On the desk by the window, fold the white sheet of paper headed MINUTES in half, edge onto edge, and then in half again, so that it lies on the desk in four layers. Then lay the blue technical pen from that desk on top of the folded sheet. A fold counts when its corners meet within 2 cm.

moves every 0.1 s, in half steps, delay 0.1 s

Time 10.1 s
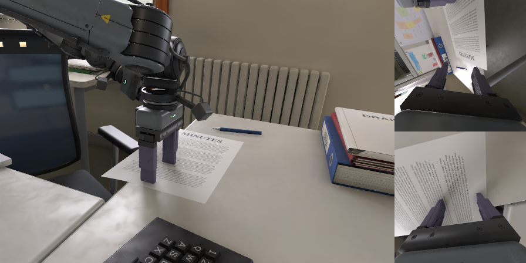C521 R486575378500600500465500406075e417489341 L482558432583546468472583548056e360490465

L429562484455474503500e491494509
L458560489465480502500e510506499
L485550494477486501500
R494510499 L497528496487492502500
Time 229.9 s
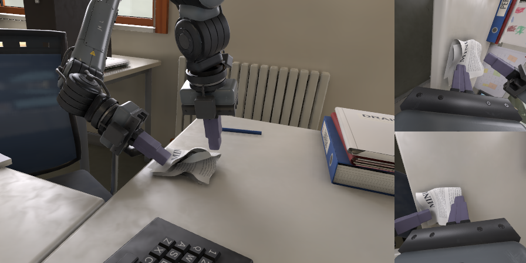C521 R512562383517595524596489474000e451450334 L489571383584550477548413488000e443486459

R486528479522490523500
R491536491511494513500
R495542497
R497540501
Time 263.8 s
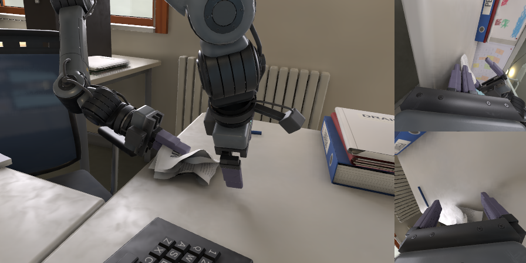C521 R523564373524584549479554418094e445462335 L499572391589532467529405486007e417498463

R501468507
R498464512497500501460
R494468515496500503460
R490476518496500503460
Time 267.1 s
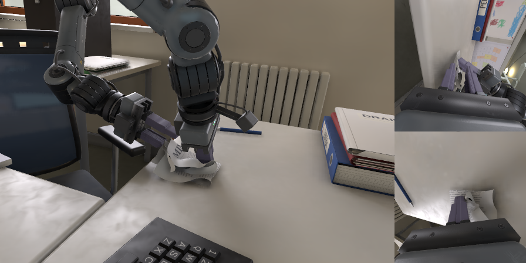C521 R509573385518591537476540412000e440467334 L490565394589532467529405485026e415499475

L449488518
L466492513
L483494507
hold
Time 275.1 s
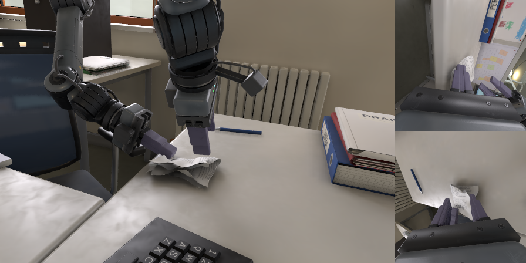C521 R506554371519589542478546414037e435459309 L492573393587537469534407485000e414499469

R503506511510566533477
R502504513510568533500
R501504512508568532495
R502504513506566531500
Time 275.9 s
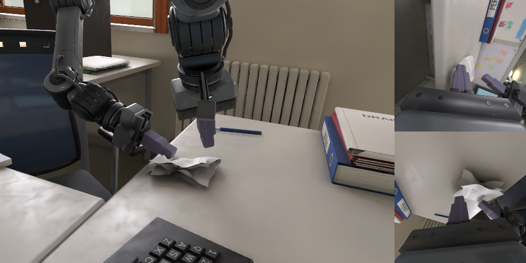C521 R508558376515593535403521487000e435467320 L492573393587537469534407485000e414499469

R504540502499542518500
R502544492501524510500
R497546485501512503500
R496542482500504500500
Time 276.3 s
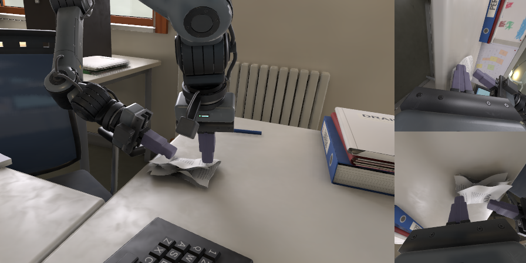C521 R509567376513594532402509515000e437470329 L492573393587537468534407485000e414499469

R495536488
R499524493
R498516495
R497510496
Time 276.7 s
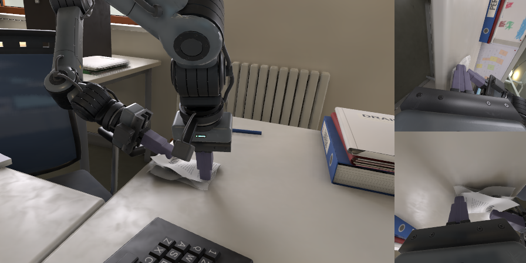C521 R509573373514594532402509515000e437471333 L492573393587537468534407485000e414499469

hold
hold
L496502503
L497494501
L497482501
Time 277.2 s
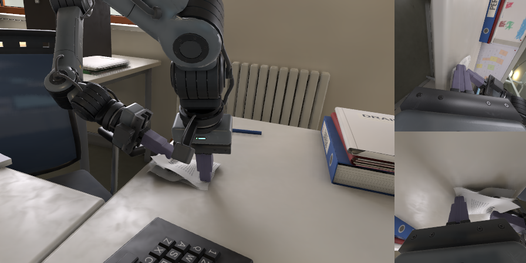C521 R509574373514594532402509515000e437471334 L492573393587538469534407485000e414499470

L498470499502500501510
L497460501502500501507e513498534
L496452500500500500513
L494454503
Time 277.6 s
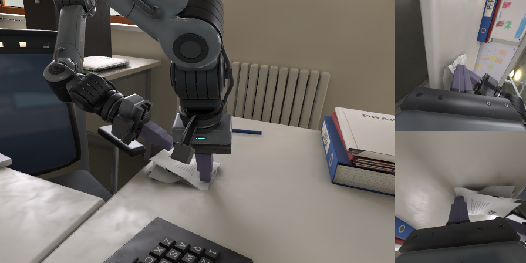C521 R509574373514594532402509515000e437471333 L491567393587539469535408483002e416498475

L486460501500500500519
L473468499
L463474496499500497540
L455480491499500497535
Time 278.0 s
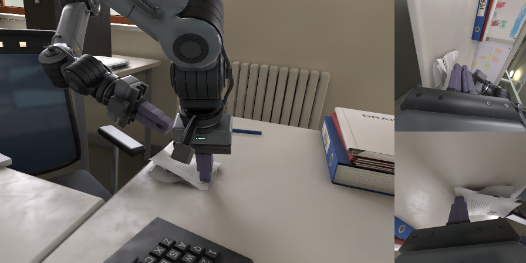C521 R509574373514594532402509516000e437471333 L488558394587539469535408483014e415498481

L449486489499500497539
L453496486497500496500
L458506484497500496527
L464512483499500497500
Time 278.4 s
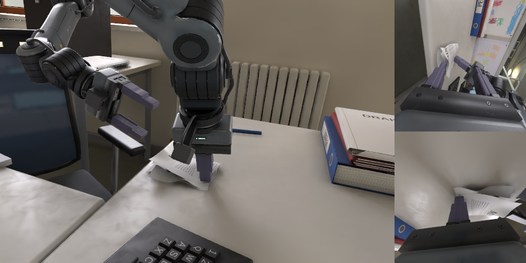C521 R509574373514594532402509516000e437471333 L478555391587537468534407484067e410499481

L466518484499502497513
L474518486499502497500
L481516490499500497500
L489510492
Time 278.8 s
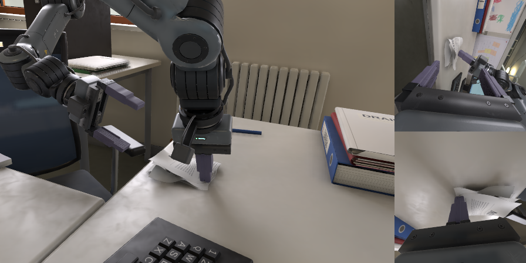C521 R509574373514594532402509516000e437471333 L471558388588535467531406485094e406500476

hold
hold
hold
L496482507483496511494
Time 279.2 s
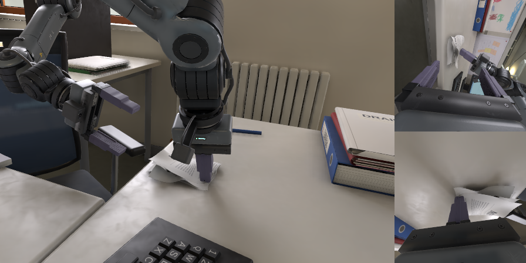C521 R509574373514594532402509516000e437471333 L469559387588534468531406485094e404500474

L495466518464490524488e505496555
L509456539453484532500
L526454553450480534483
L543462564455476533500
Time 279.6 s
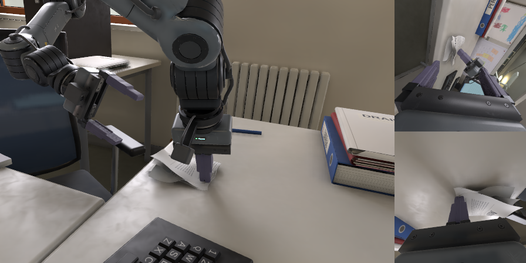C521 R509574373514594532402509516000e437471333 L470553391585539465545411509093e405499484

L558474570461476531492
L567484570464474528500
L571492570468472526494
L571500566473472524500e524480540
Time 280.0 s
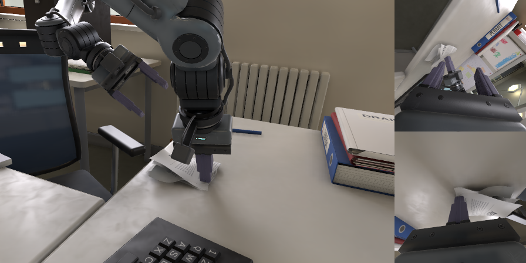C521 R509574373514594532402509516000e437471333 L482546406581549467559432544071e407495500

L574506565475472525495
L577510564476470523500
L573514562476466523494
L575518559478464524500
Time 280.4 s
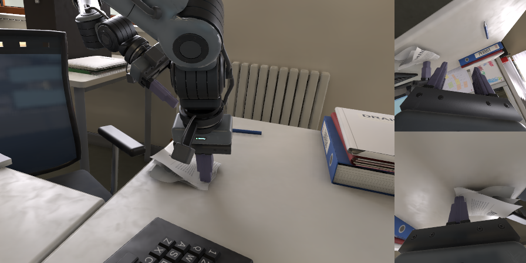C521 R509574373514594532402509516000e437471334 L498547420578558474557454569060e412492507

L576524557479462527494
L578528553479460527500
L576534548479458527494
L572540539478458529500
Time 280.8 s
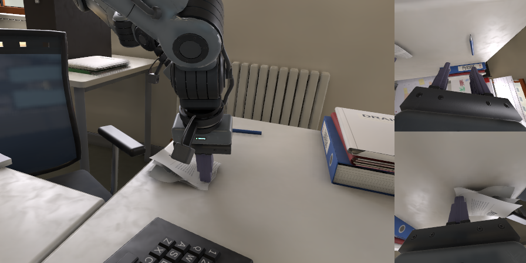C521 R509574373514594532402509516000e437471334 L515552433571569485540477589048e415492503

L562542529479460530495
L545540518486468526500
L529534505490476522500
L513520500493486512500
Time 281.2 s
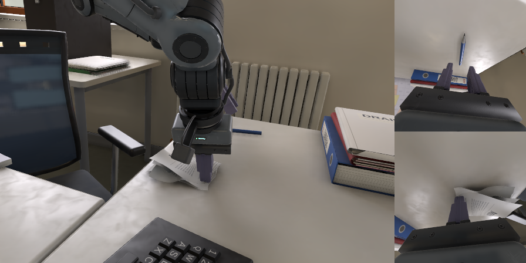C521 R509574373514594532402509516000e437471334 L529561440558581494515497599037e422495489

hold
hold
hold
hold
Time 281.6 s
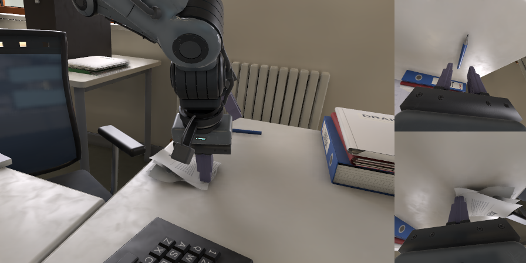C521 R509574373514594532402509516000e437471334 L531564440554584495509501600037e424495484

hold
hold
L500526500
L500550500500502500500
L498548499
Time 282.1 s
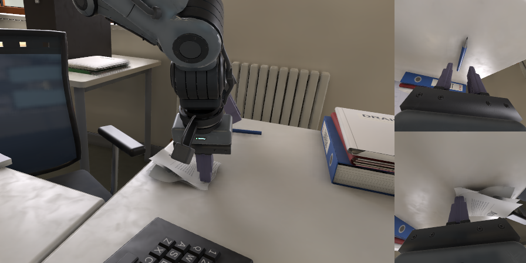C521 R509574373514594532402509516000e437471334 L531568440554584495509500600037e424495484

L499532502500502500500
L500516500
hold
hold
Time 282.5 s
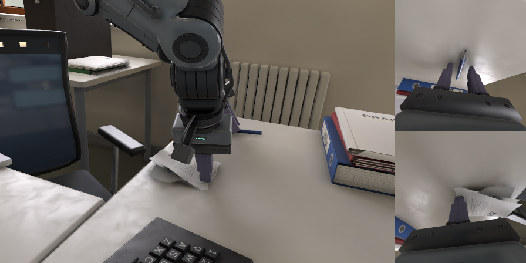C521 R509574373514594532402509516000e437471334 L531574440554584494511501599037e426495482

L497500501500500500471
hold
hold
hold
hold
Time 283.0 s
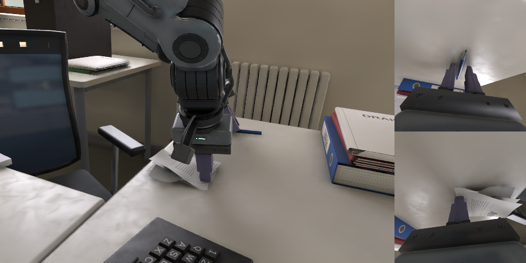C521 R509574373514594532402509516000e437471334 L531574440554584494511501599018e426495482

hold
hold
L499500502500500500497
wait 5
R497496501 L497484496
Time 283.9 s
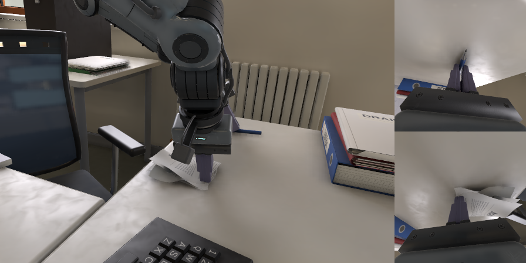C521 R509574373514594532402509516000e437471334 L531574440554584494511501599009e426495482

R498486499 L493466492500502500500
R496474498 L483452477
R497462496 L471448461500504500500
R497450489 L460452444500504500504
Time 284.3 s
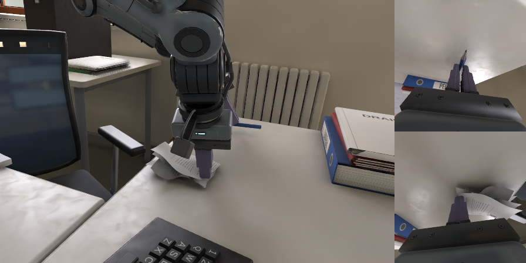C521 R508571373514594531402509515000e436471330 L529567438554584493511501599010e423496484

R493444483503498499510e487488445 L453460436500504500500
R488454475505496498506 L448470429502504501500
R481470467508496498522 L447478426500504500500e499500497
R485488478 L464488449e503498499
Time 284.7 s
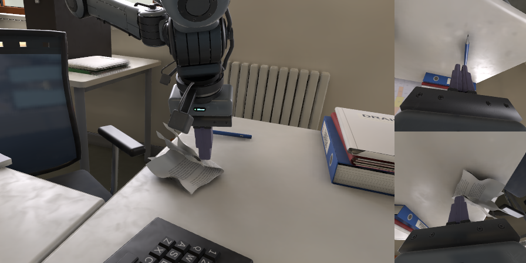C521 R507560369514593533402510514000e433469319 L519558424554584492515500599004e419497484

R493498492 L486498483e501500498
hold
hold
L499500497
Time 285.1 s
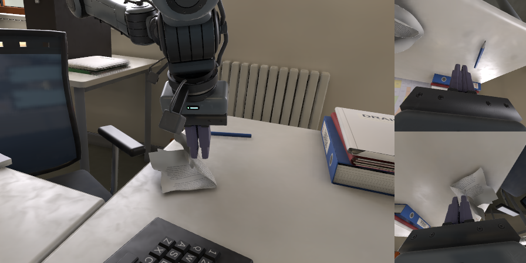C521 R505558366514592536401510514015e430469315 L514556418554584491515500599004e419497483

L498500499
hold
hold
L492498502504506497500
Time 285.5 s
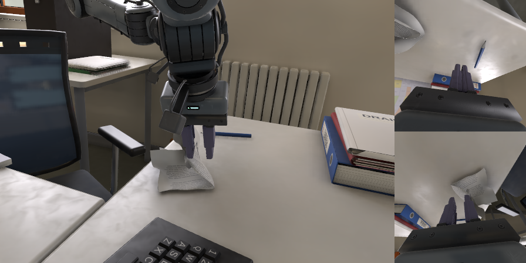C521 R505558366514592536401510514022e430469315 L514556418554584491516501599004e419497483

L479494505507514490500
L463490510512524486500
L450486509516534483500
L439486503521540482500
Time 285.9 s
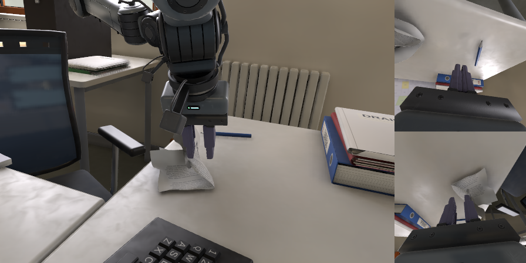C521 R505558366514592536401510514022e430469315 L510555419558581490526494596004e418496490

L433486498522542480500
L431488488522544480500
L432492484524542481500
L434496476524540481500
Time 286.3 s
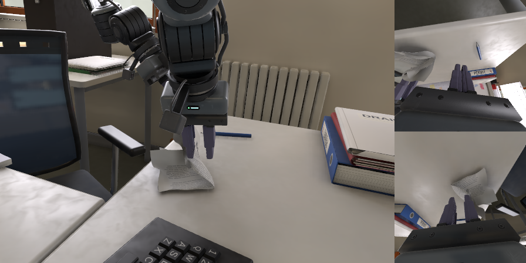C521 R505558366514592536401510514022e430469315 L495552418565574482552474581004e420491505

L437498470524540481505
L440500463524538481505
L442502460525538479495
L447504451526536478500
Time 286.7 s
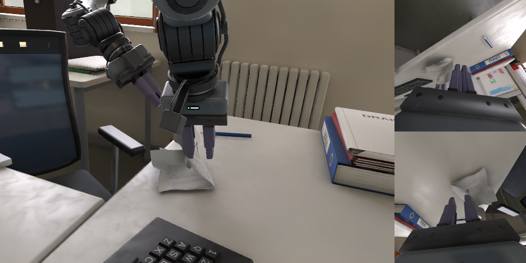C521 R505558366514592536401510514022e430469315 L481551412569568475568452556004e423489506

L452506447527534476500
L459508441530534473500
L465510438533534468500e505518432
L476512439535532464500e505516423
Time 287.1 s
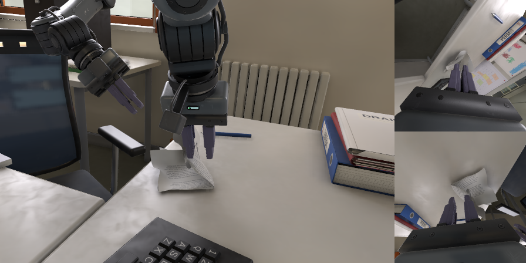C521 R505558366514592536401510514022e430469315 L470552400573561470568431524008e423493496

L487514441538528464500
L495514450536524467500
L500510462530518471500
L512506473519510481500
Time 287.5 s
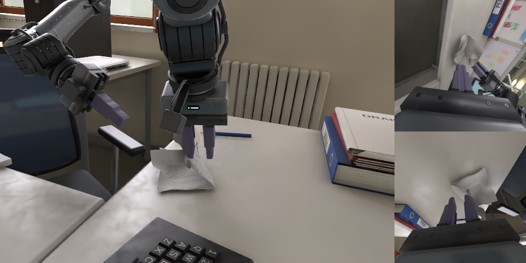C521 R505558366514592536401510514022e430469315 L467555388581549468548413490000e423496479

L528504479
L543506480
L554508477
L551516477
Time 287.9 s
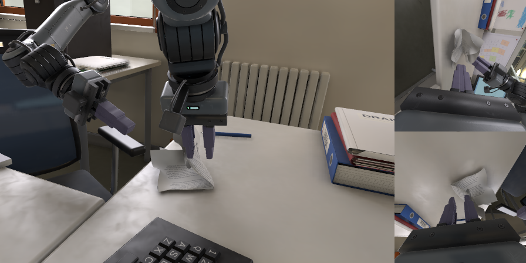C521 R505558366514592536401510514022e430469315 L472556382584545468540411480000e424496472

L545522479
L535534485
L525546491e500498470
L511552497
